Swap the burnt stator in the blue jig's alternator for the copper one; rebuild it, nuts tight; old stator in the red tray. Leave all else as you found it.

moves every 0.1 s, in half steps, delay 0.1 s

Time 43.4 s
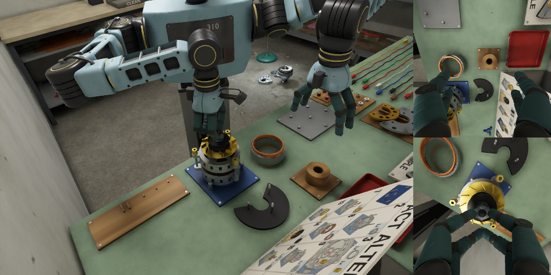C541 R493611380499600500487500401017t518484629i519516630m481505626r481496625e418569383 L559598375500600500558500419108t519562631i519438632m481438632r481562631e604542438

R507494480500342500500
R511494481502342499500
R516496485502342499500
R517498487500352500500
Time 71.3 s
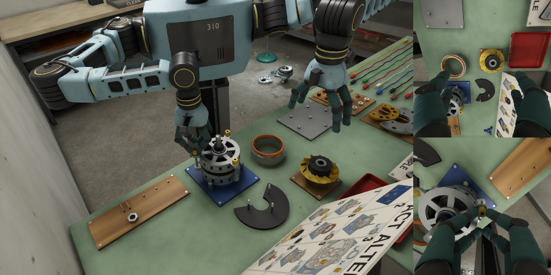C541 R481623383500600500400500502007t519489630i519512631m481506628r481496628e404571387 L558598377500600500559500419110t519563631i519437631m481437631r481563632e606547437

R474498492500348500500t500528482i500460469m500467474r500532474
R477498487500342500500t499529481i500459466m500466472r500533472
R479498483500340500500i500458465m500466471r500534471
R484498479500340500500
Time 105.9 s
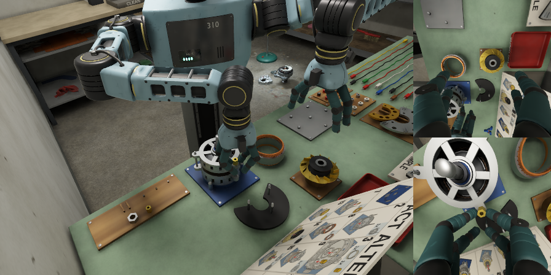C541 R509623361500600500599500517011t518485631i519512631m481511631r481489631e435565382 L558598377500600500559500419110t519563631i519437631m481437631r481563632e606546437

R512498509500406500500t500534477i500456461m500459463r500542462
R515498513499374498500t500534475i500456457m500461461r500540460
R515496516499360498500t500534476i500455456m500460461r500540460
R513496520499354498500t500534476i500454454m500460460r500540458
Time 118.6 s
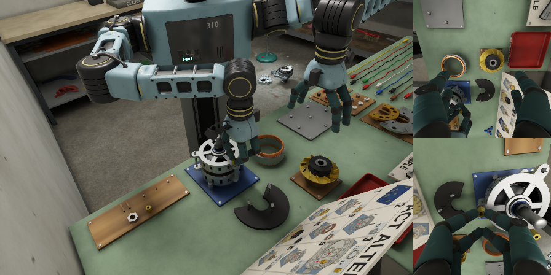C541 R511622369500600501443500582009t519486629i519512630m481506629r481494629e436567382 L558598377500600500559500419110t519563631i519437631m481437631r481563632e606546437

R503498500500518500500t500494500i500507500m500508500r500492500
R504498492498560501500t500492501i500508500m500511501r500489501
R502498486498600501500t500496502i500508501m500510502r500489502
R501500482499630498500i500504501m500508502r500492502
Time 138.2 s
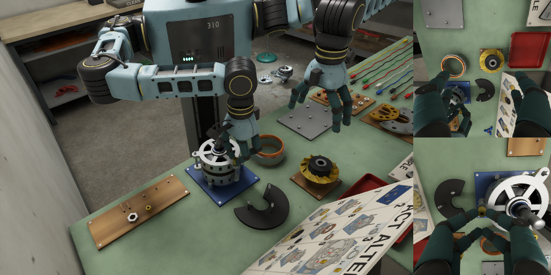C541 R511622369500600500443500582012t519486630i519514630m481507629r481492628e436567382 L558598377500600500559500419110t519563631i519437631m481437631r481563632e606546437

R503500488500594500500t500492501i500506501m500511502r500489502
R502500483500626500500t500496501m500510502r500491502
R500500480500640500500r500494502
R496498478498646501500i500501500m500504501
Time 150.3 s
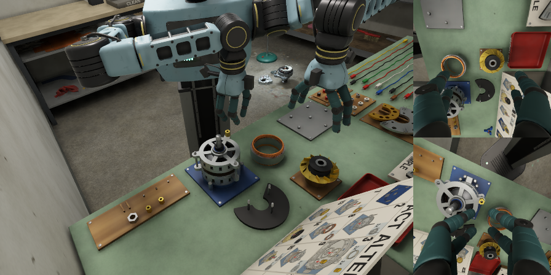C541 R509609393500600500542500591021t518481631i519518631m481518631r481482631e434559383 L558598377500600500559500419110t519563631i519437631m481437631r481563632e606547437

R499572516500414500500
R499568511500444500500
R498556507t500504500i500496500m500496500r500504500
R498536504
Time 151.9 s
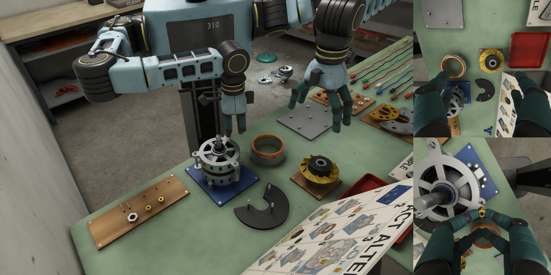C541 R509623395500600500496500600006t518489629i519511630m481504627r481496627e434566382 L558598377500600500559500419110t519563631i519437631m481437631r481563632e606547437

R498498504500494500500
R498498504500486500500
R498498507500476500500
R497498510500458500500
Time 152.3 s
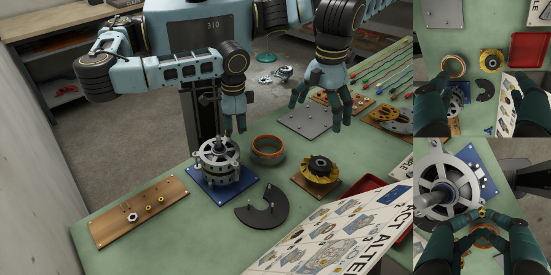C541 R509623395500600500491500600006t519489629i519511630m481504627r481496627e434566382 L558598377500600500559500419110t519563631i519437631m481437631r481563632e606547437

R494498512499436498500
R491498517499404498500
R487498520499376498500
R482498519498358501500
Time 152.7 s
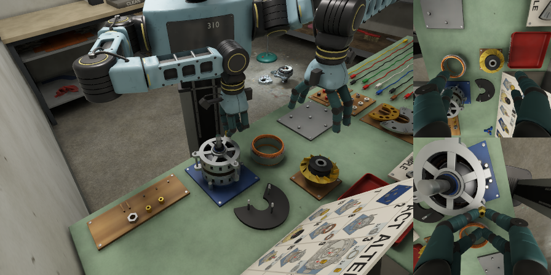C541 R509623397501600500455500589005t519489629i519511630m481504627r481496627e433567382 L558598377500600500559500419110t519563631i519437631m481437631r481563632e606547437

R478498517498350501500
R476498511498346501500
R475498507500346500500
R474498502500344500500
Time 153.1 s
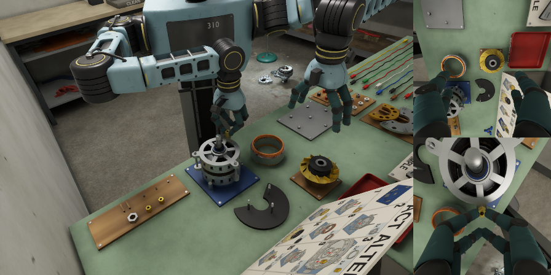C541 R506623400500600500404500528005t519489629i519511630m481504627r481496627e431567382 L558598377500600500559500419110t519563631i519437631m481437631r481563632e606547437

R475498497500344500500
R476498491500344500500
R480498487500344500500
R482498483500346500500t499533477i501453453
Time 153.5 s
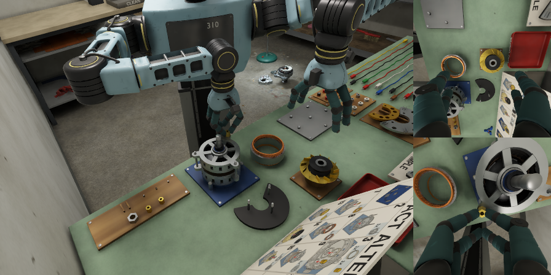C541 R502623399500600500416500446005t519489629i519511630m481504627r481496627e427567382 L558598377500600500559500419110t519563631i519437631m481437631r481563632e606547437

R488498481500354500500t499526484i501460468m500467472r500533472
R492498486502396499500t500510496i500484492m500487493r500513493
R496498495500444497500t501499500i500501500m500501500r500499500
R500498500499484498500t501497500i500503500m500503500r500497500
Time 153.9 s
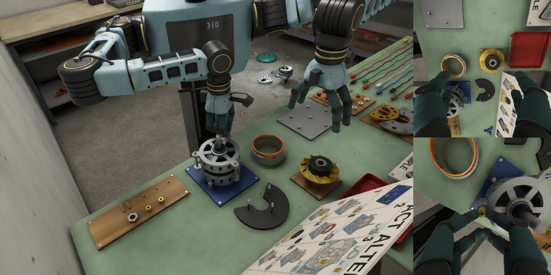C541 R500623396499600500472500404007t518488629i519512630m481505628r481495628e425568382 L558598377500600500559500419110t519563631i519437631m481437631r481563632e606547437

R501498504499510498500t500495500i500504500m500504500r500496500
R504498509500556500500t500492501i500507500m500510502r500490502
R507500515500600500500t500494501i500507500m500511502r500489502e512494499
R512500519500636500500i500505500m500510502r500490502e514492499
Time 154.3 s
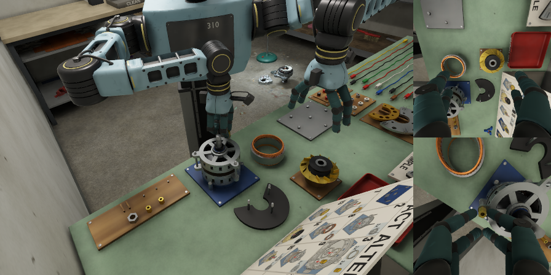C541 R500623397500600500461500408020t519482630i519518631m481512629r481488629e426568382 L558598377500600500559500419110t519563631i519437631m481437631r481563632e606547437

R515500519500652500500t500499501
R517500515500658500500t500499501m500504501
R520498510500660500500r500498501
R522498506500660500500
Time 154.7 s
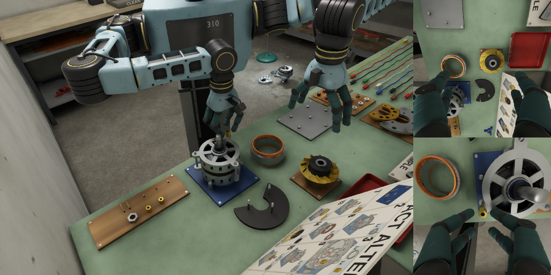C541 R503623399500600500406500465026t519479631i519521631m481520630r481480630e429567382 L558598377500600500559500419110t519563631i519437631m481437631r481563632e606546437

R523498500500660500500
R521500494500660500500
R520500490499660498500t500503500i500497500m500498500r500502500
R516500485499660498500t500508497i500489497m500489497r500512496
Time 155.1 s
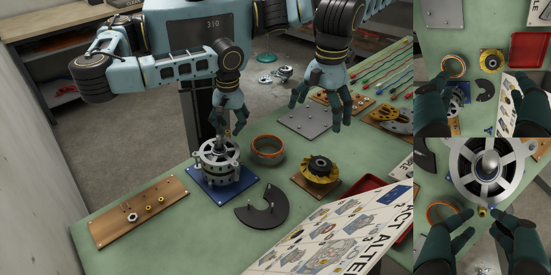C541 R507623399500600500413500550026t519479631i519522631m481521631r481479631e433567382 L558598377500600500559500419110t519563631i519437631m481437631r481563632e606546437

R513498480500660500500t500505500i500497500m500496500r500504500
R506498478500662500500t500504501i500497501m500497501r500503501
R501498479500652500500i500499502m500499502r500501502
R499500486500608500500t500504500i500497501m500497501r500503501
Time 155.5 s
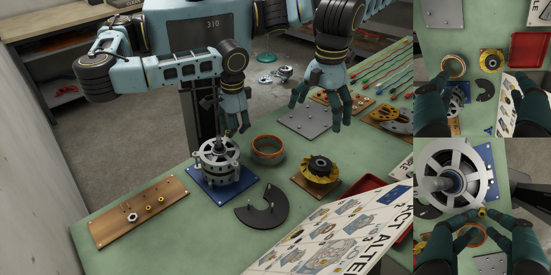C541 R509623396500600500483500599015t519485631i519516631m481515631r481485631e434566382 L558598377500600500559500419110t519563631i519437631m481437631r481563632e606546437

R500500493500556500500t500500499i500496500m500495500r500505500
R500500500500516500500t500502499i500496499m500497499r500503499
R499498506500490500500t500514494i500481491m500482491r500519491
R497498512499446498500t500526486i500465477m500466477r500534477
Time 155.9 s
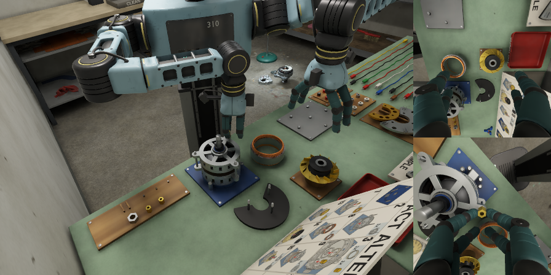C541 R509623394500600500517500599010t519486631i519513631m481511630r481489631e434566382 L558598377500600500559500419110t519563631i519437631m481437631r481563632e606546437

R496498518499400498500t500535475i500455459m500459461r500541461
R493498523500364500500t500533477i500457462m500463465r500537465
R489496526500348500500t499532479m500463467r500537467
R483496523500342500500m500463466r500537465
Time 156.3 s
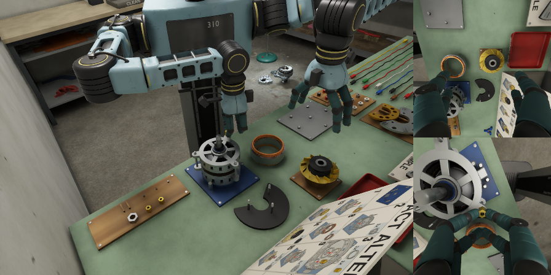C541 R509623397500600500465500594006t519489630i519511630m481505628r481496628e434567382 L558598377500600500559500419110t519563631i519437631m481437631r481563632e606546437

R479496521500340500500t500532478i500456461
R477496515500340500500
R473496511500340500500
R472496503500340500500
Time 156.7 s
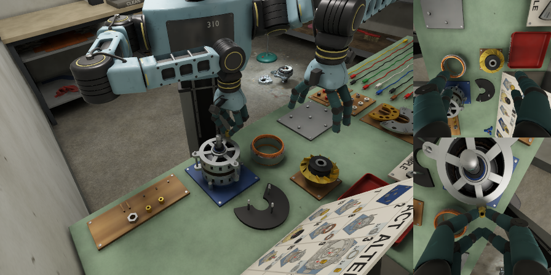C541 R506623399500600501406500533006t519489630i519511630m481505628r481496628e431567382 L558598377500600500559500419110t519563631i519437631m481437631r481563632e606546437

R473496498499340498500
R474496492499340498500
R477496487499340498500
R482496483500340500500
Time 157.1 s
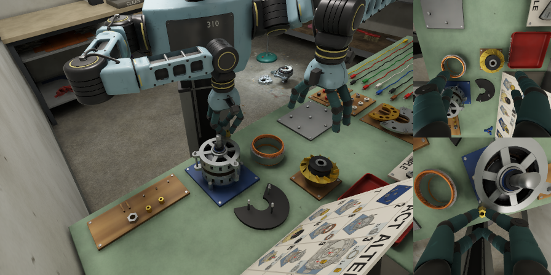C541 R502623399500600501414500449006t519489630i519511630m481505628r481496628e427567382 L558598377500600500559500419110t519563631i519437631m481437631r481563632e606546437

R485496481500346500500
R491496485500388500500
R497496492499436498500
R499496498
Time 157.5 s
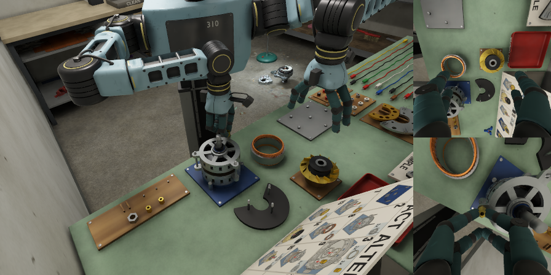C541 R500623396499600501473500404006t519489630i519511630m481505628r481496628e425568382 L558598377500600500559500419110t519563631i519437631m481437631r481563632e606546437

R498498501499490498500
hold
hold
hold
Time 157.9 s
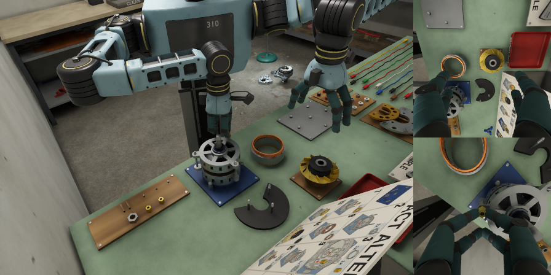C541 R500623396500600500480500402006t519489630i519511630m481505628r481496628e425568382 L558598377500600500559500419110t519563631i519437631m481437631r481563632e606546437

R500496503500504500500t499525485i500463473m500470476r500530476
R500496503500508500500t500509497i500486494m500488494r500512494
R500496503500512500500t500499500i500501500m500501500r500499500
R501496504500520500500t501497500i500503500m500503500r500497500
R503498510500558500500t500496500i500505500m500504500r500496500
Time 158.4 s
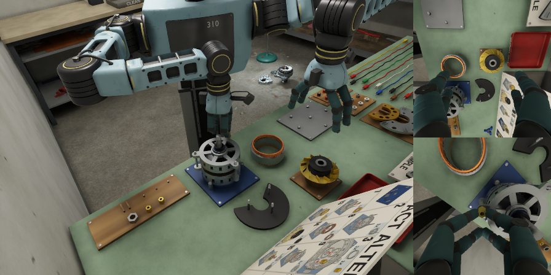C541 R500623396499600500476500403010t519487630i519513631m481507628r481494629e425567382 L558598377500600500559500419110t519563631i519437631m481437631r481563632e606546437

R507500515499602498500t500492500i500507500m500510501r500490501
R512500519499636498500m500511502r500489502e514494499 Le499502498
R515500519499652498500t500496501m500509502r500490502
R519498515500658500500m500506502
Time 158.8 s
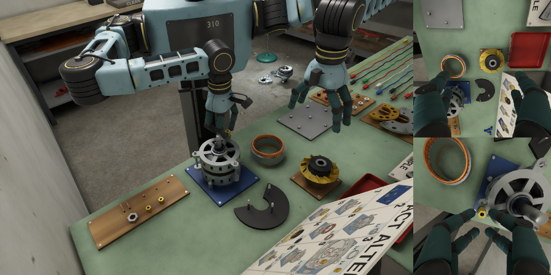C541 R501623398500600500430500429024t519480630i519520631m481516630r481484630e427567382 L558598377500600500559500419110t519563631i519437631m481437631r481563632e606546437

R521498511500660500500
R524498505500660500500r500498501
R523500500500660500500
R521500494499660498500m500501500
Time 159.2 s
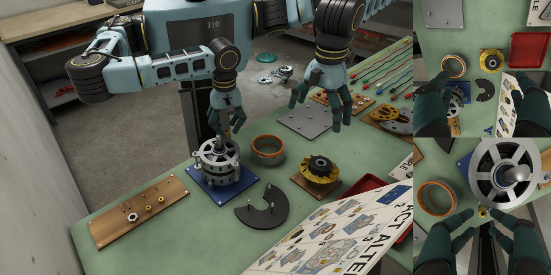C541 R505622399500600500400500508025t519479631i519521631m481520631r481480631e431566382 L558598377500600500559500419110t519563631i519437631m481437631r481563632e606547437

R517500489499660498500t500501500m500499500r500501500
R516498485499660498500t500506498i500491497m500491497r500510497
R511498481500660500500t500505500i500496500m500495500r500505500
R507498480500660500500t500504500i500497500m500496500r500504500
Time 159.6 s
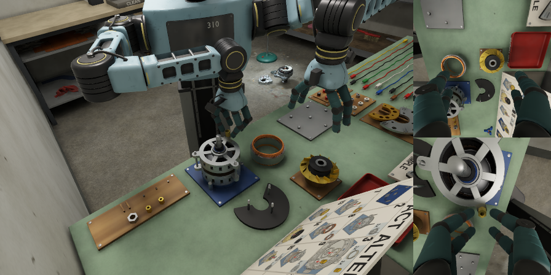C541 R508623397500600500443500582018t519483630i519517630m481516630r481484630e434566382 L558598377500600500559500419110t519563631i519437631m481437631r481563632e606547437

R503500478500652500500t500503501i500498501m500498501r500503501
R501500484499608498500t500504501i500497501m500497501r500504501
R500500493499556498500t500505500m500496500r500504500
R497498500500516500500t499502500i500496500m500496500r500503500
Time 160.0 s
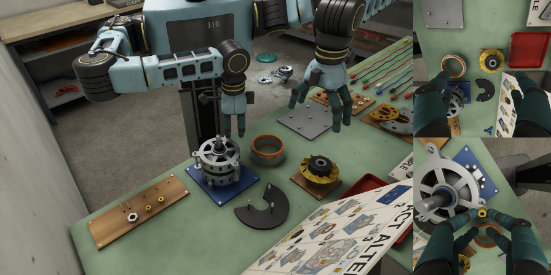C541 R509623394500600500514500599012t519487632i519515631m481513631r481487631e434566382 L558598377500600500559500419110t519563631i519437631m481437631r481563632e606547437

R498498504500490500500t499507497i500491497m500492497r500509496
R497498512500446500500t500519490i500473486m500475486r500526485
R497500520500400500500t500529482i500461472m500464473r500536472
R494498525500364500500t500526485i500465476m500470478r500530478
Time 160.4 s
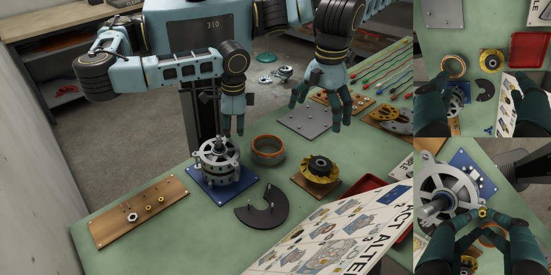C541 R509623395500600500503500600007t519489631i519512631m481506629r481495628e434566382 L558598377500600500559500419110t519563631i519437631m481437631r481563632e606547437

R488498527500348500500t500524486i500466477m500472480r500528480
R483498523500342500500t500523487r500527481
R479498521500340500500i500467478
R475498514500340500500
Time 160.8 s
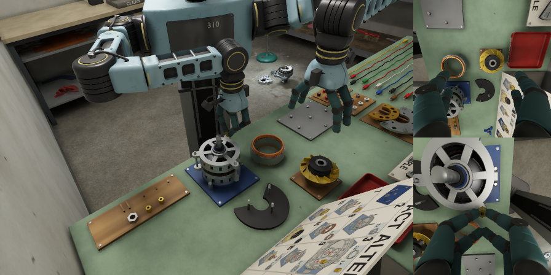C541 R508623398500600500429500570006t519489630i519512631m481505628r481496628e433566382 L558598377500600500559500419110t519563631i519437631m481437631r481563632e606547437

R473498511500340500500
R472498503500340500500
R472498499500340500500
R474498492500340500500
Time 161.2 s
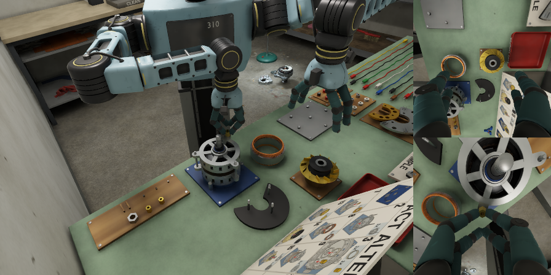C541 R504623400500600500400500490006t519489630i519512631m481505628r481496628e429567382 L558598377500600500559500419110t519563631i519437631m481437631r481563632e606547437

R476498488500340500500
R479498483500340500500
R484498479500348500500t500518491i500473484m500478486r500521486
R491498485500392500500t500506497i500490496m500492496r500508496
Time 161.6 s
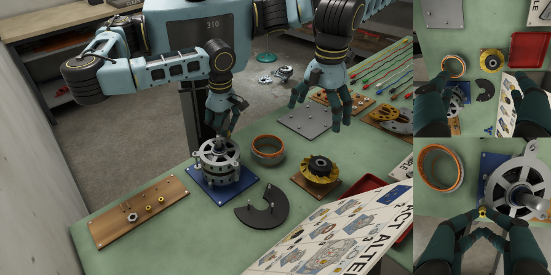C541 R501623398500600500444500417006t518489630i519512631m481505628r481496628e426567382 L558598377500600500559500419110t519563631i519437631m481437631r481563632e606547437

R494498492500442500500t500499500i500501500m500501500r500499500
R499498498499484498500t500497500i500503500m500503500r500497500
R500498503499510498500t500496500i500505500m500505500r500495500
R503498510500556500500t500492500i500509500m500510501r500489501
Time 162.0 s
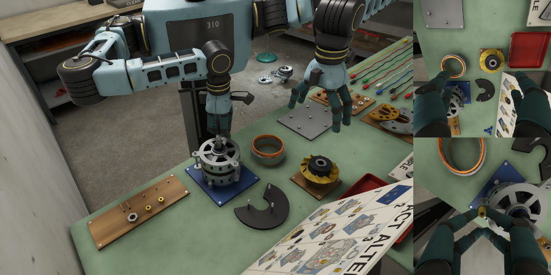C541 R500622396500600500475500403012t518486631i519514631m481508629r481493629e425568382 L558598377500600500559500419110t519563631i519437631m481437631r481563632e606547437

R505498516500600500500i500506500m500511502r500489502
R510500520500636500500t500496500r500491502
R516500521500652500500m500505501r500494501e523492500
R519500515500658500500 Le499500498
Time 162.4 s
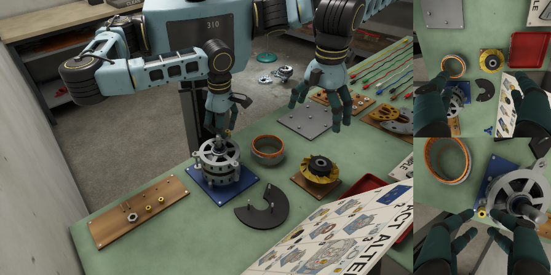C541 R501622398500600500430500429026t518479631i519521631m481518631r481482630e427567382 L558598377500600500559500419110t519563631i519437631m481437631r481563632e606547437

R523498510500660500500m500502500
R522498506500660500500
R523500500500660500500
R521500494499660498500
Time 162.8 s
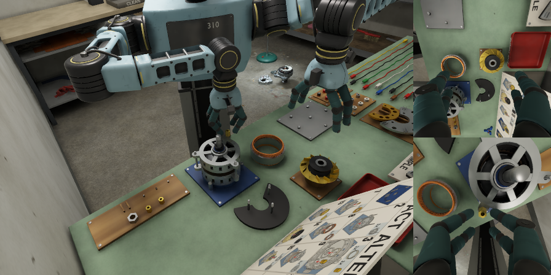C541 R505622400500600500400500508026t518479631i519521631m481521631r481479630e431565382 L558598377500600500559500419110t519563631i519437631m481437631r481563632e606547437

R519498488499660498500
R516498485500660500500t500508497i500487496m500487496r500513496
R511498481500660500500t500504500i500496500m500496500r500503500
R506500478500660500500i500497501m500497501r500502501
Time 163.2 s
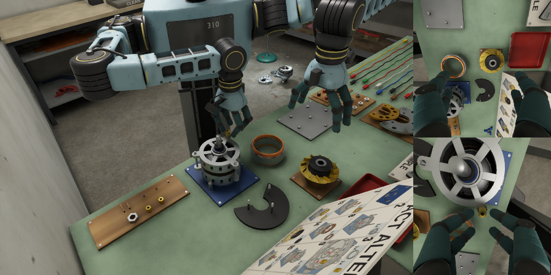C541 R508622398500600500443500582016t518483629i519516629m481515629r481485629e433565382 L558598377500600500559500419110t519563631i519437631m481437631r481563632e606547437

R503500478500652500500t500501502i500504502m500499502r500500502
R501500484500608500500t500503501r500502501
R498498494500558500500t500504500m500496500r500504500
R497498500500516500500t500505500m500496500r500504500
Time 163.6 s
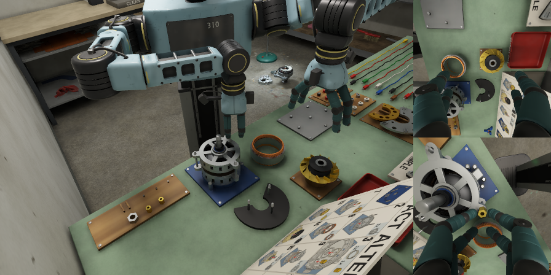C541 R509622394500600500513500599016t518485631i519518631m481514631r481485631e434564382 L558598377500600500559500419110t519563631i519437631m481437631r481563632e606547437

R498498504500490500500t500503500i500498500m500498500
R497500512500444500500t500513494i500478491m500481491r500518491
R497500520500400500500t500526484i500461475m500464474r500535475
R494498525499364498500t500529480i500460469m500463469r500536470
